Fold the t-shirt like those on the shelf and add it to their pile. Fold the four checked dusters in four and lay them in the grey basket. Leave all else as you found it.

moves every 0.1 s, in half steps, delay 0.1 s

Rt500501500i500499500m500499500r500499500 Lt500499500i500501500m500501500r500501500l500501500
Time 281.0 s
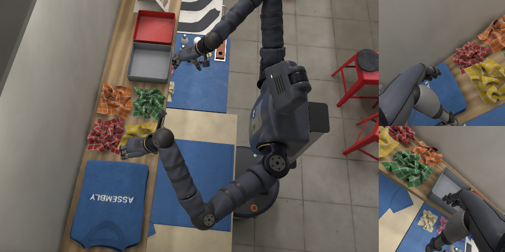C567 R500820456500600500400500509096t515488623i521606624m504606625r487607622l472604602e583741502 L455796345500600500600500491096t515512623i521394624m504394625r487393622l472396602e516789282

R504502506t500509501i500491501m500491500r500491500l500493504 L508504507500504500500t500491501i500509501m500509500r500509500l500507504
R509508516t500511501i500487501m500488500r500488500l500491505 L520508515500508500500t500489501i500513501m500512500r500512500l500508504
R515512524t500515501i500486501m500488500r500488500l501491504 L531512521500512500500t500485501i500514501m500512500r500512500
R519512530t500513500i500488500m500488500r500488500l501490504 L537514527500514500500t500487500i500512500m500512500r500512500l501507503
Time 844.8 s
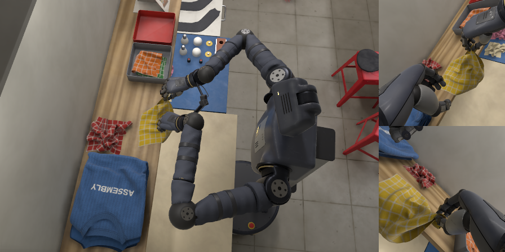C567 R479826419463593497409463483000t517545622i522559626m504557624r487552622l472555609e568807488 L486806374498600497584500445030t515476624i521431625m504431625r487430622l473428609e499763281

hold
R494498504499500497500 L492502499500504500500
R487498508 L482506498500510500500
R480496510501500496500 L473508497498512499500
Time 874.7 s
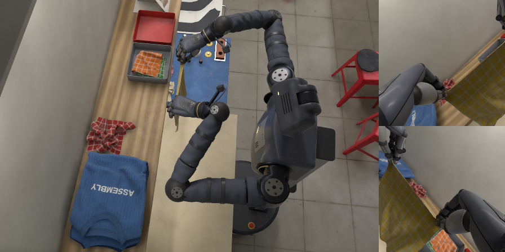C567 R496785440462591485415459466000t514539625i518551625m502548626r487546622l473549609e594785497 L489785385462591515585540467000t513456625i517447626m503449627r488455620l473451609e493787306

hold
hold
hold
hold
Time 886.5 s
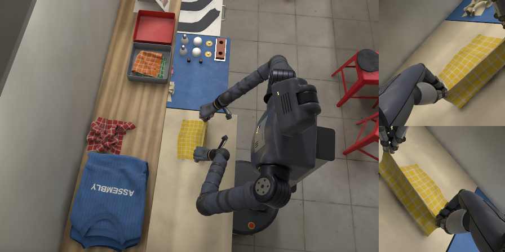C567 R528928438497600496404496474000t514540625i518551626m502548626r487546622l473549609e612836474 L520927383498600504593504464000t513456625i517447626m503449627r488455620l473451609e522845302

R468506506500498487500e442494514 L467510504498502487500
R466506507502500488500e447496507 L467508504498500487500
R466506505503500486500e449500502 L467508504498500487500
R466504505503500486500 L467508504496500486500
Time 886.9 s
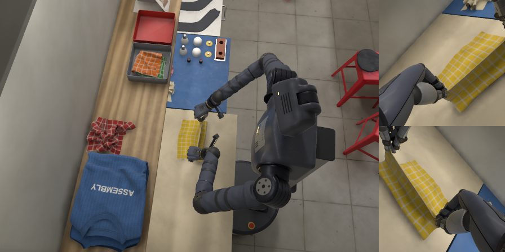C567 R521930439507600497404506474000t514540625i518551626m502548626r487546622l473549609e600836476 L513929384508600502593494463000t513455625i517447626m503449627r488455620l473451609e519841303

R466504505502500488500 L465508503496500486500
R466506505502500488500 L467508504498500489500
R468508506502500488500 L468510502498500489500
R469510504502500488500 L470512502498500489500
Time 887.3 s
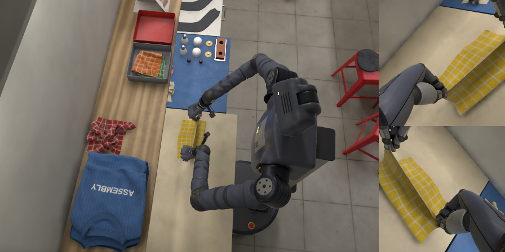C567 R514932440517599498405516474000t514540625i518551626m502548626r487546622l473549609e590837475 L506931385517598500592484464000t513455625i517446626m503449627r488455620l473451609e516839306

R471512505502500488500 L472516503498500489500
R471514505502500488500 L470518502496500488500
R471516505502500488500 L470520502496500488500
R473518505502500488500 L472520503498500489500e497492528
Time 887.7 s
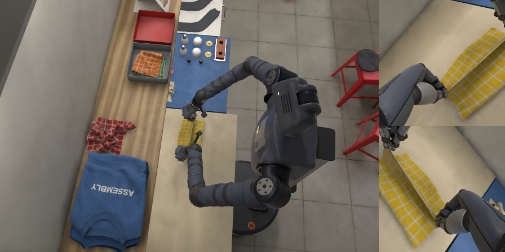C567 R508934441526597499407525474000t514540625i518551626m502548626r487546622l473549609e581839472 L500934386526596498590475465000t513455625i517446626m503449627r488455620l473451609e515837310

R475518504503500491500 L474518502497500490500
R480514502503500492500 L479516499498500493500
R487510502502500494500 L485514499498500493500
R493504502501500496500 L492508497
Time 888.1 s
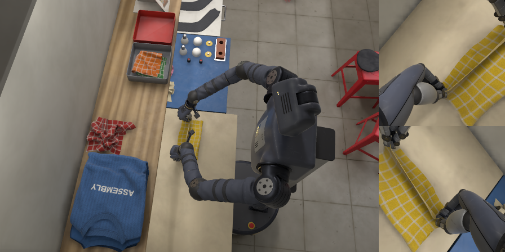C567 R503938442534594500409533475000t514540625i518551626m502548626r487546622l473549609e572841467 L494937387533594496588467465000t513455625i517446626m503449627r488455620l473451609e515837317

hold
hold
R502500501
R500502500 L499502497
R493504502501500498500 L494506498499500497500
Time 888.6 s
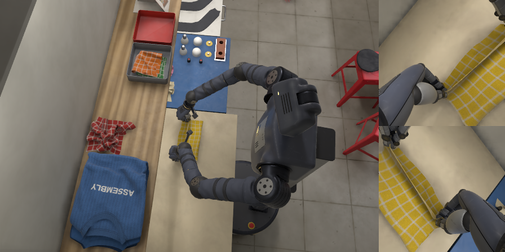C567 R502939442535594500410534475000t514540625i518551626m502548626r487546622l473549609e571841465 L493938387535594496587466465000t513455625i517446626m503449627r488455620l473451609e516837318

R487506502502500494500 L490510499498500495500
R485508499502500494500 L487512500498500495500
R487510500502500494500 L489514502498500493500
R490512499502500494500 L491514501498500495500
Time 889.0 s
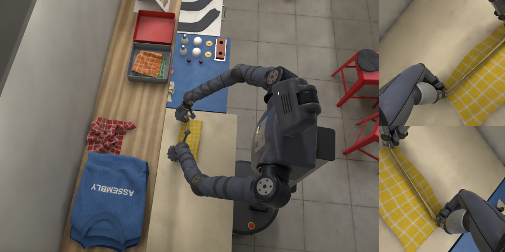C567 R500940442538592501411537475000t514540625i518551626m502548626r487546622l473549609e567842463 L492940388538592495586463466000t513455625i517446626m503449627r488455620l473451609e517837321

R494514500502500494500 L496514501498500495500e521512524
R496514499502500494500 L498514499e524514523
R496510499 L500512500499500497500e520510522
R498506499 L500506500e508506513
